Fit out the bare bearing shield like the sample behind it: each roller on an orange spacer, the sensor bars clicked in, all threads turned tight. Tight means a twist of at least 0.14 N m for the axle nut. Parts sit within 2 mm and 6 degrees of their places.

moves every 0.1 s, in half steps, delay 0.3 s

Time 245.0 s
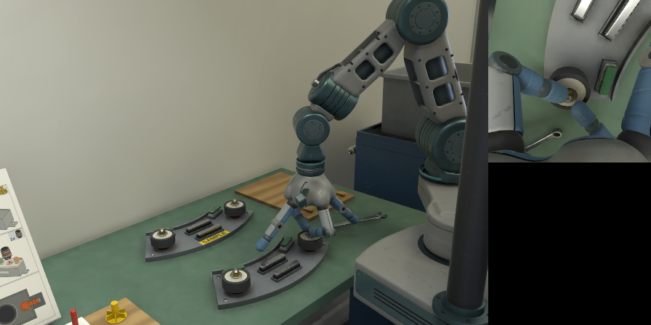C520 R531636502500600500455500589013t500484628i624500638m500516627r376500638e581519503

Rt500500499m500495500
Rt500498499m500495500
Rt500502499m500499499
Rt500504499i498500501m500498498r502500501
Rt500505498i498500502r503500502
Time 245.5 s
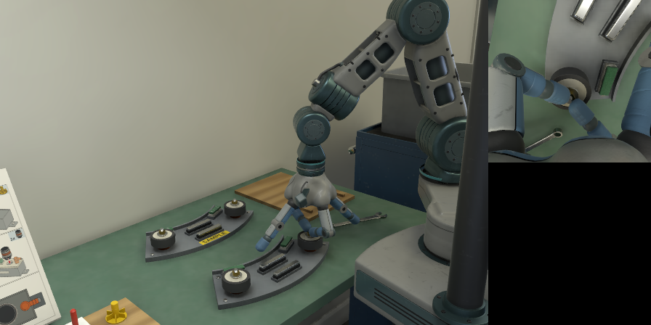C520 R531636502500600500455500589006t500486628i624500638m500511627r376500638e581519503

Ri496500503m500497497r504500504
R499500502500506500500i494500505m500496496r504500503
R499500502500520500500t500504497r504500503
R499502502500532500500i495500504m500495495r505500504
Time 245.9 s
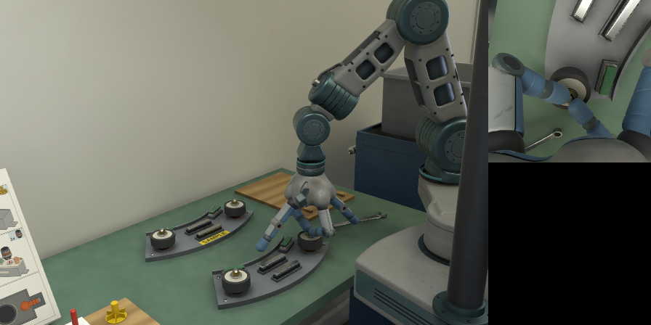C520 R531636502500600500455500589006t500487628i622500640m500511628r378500640e581519503

R499502502500538500500
R499502502500538500500t500505496i496500503m500494494r503500503
R499502502500538500500r504500503
R499502502500538500500i497500502m500493493
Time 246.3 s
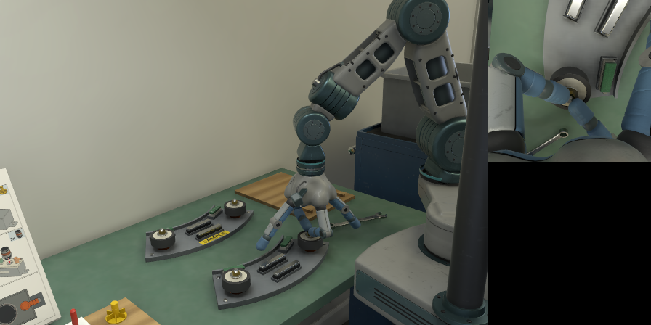C520 R531636502500600500469500595006t500487628i616500644m500512628r383500644e581519503

R499502502500540500500t500506495i497500502m500492493r501500501
R499502502500540500500i497500502m500492492r502500501
R501502503500538500500
R502500501500538500500t500507494i497500502m500491491r501500500
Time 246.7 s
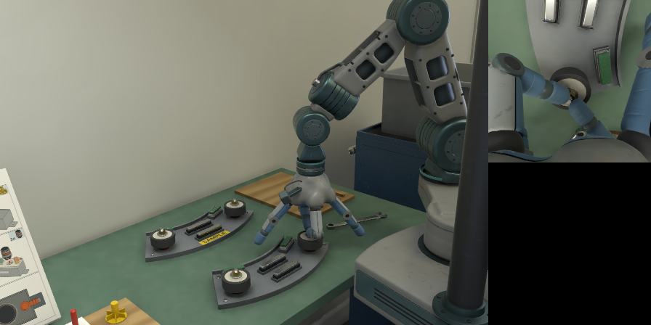C520 R531636502500600500496500600006t500487628i613500647m500512628r387500647e581519503

R502500501500538500500r503500502
R500500500500538500500
R499500502500536500500t500507494i497500502m500490491r504500503
R500500500500536500500
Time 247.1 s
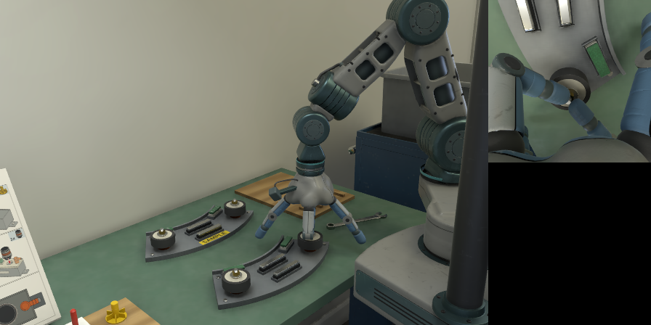C520 R531636502500600500524500597006t500487628i610500649m500512627r389500648e581519503

R502500501500536500500t500507494i497500502m500489490r503500502
R502500501500536500500e506506497
R502502501500538500500t500508492i497500501m500488488r502500501
R503502499500534500500
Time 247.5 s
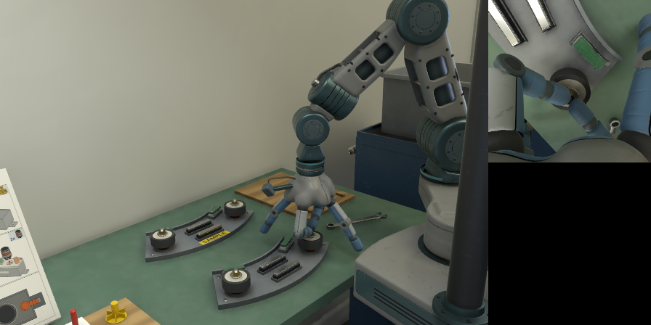C520 R531636502500600500549500587005t500488627i608500651m500512627r392500651e581519503

R503502499500524500500i497500501m500487487r502500501
R502502496500516500500t500509491i498500501m500486486r503500501
R502502496500514500500
R502502496500512500500t500510490i498500502m500486485r503500502
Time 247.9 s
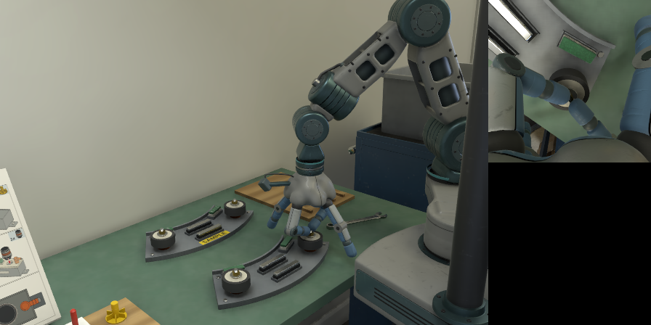C520 R531636503500600500569499572006t500487628i604500652m500512628r395500652e582520503

R502502496499512502500
R503502495499512502500t500511490i497500502m500485484r503500502
R503502495500512500500
R503502495500512500500t500511489i497500501m500484483
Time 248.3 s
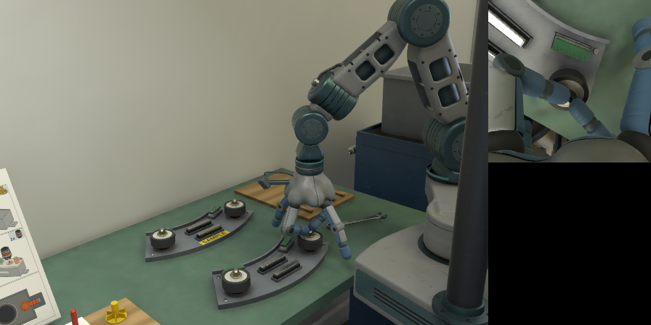C520 R531636503500600500576500565006t500487628i603500653m500512628r398500653e582520503

R503502495500512500500
R503502495500512500500i498500501r502500501
R503502495500512500500
R504502493500516500500
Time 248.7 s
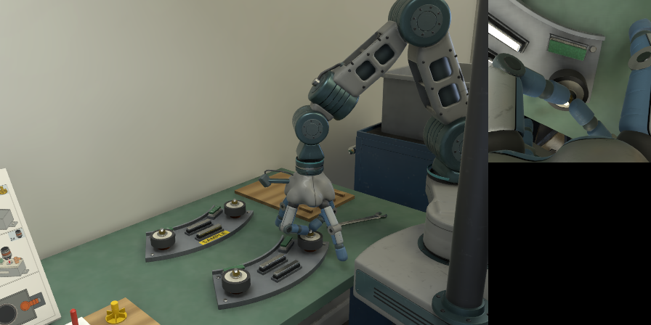C520 R530636503500600500582500557006t500487628i599500655m500512628r400500655e583520503

R504502493500524500500
R502502492500532500500
R503502490500534500500
R501502489500530500500
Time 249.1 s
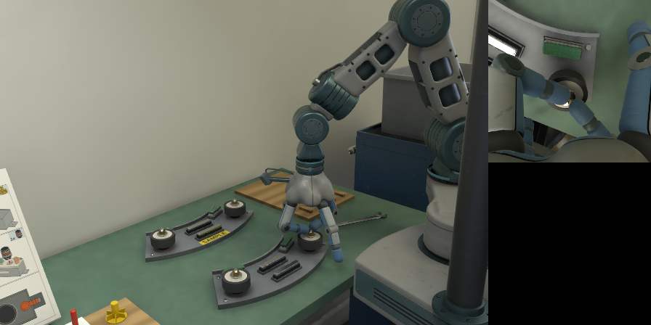C520 R531636503500600500588500547005t500488628i598500656m500512628r401500656e583520503

hold
hold
hold
R501500498500500500500
